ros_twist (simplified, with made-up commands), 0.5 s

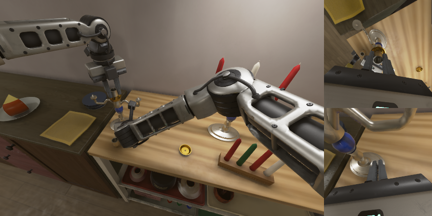R 520 93 33, 77 11 -63, 13 -99 -1, 5. L 539 138 187, 0 0 -100, 54 -84 0, 24. Base. Head -5 43. Camera 121 -7 481, 73 -6 -68, -8 -100 0

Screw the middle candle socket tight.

right_twist: {linear: {x: 0.000, y: 0.000, z: 0.000}, angular: {x: 0.00, y: 0.00, z: 0.00}}
right_gripper: {position: 0.007}
left_twist: {linear: {x: 0.000, y: 0.000, z: 0.000}, angular: {x: 0.00, y: 0.00, z: -2.00}}
left_gripper: {position: 0.000}
cmd_vel: {linear: {x: 0.000, y: 0.000}, angular: {z: 0.000}}
head: {pan: 0.00, tilt: 0.00}
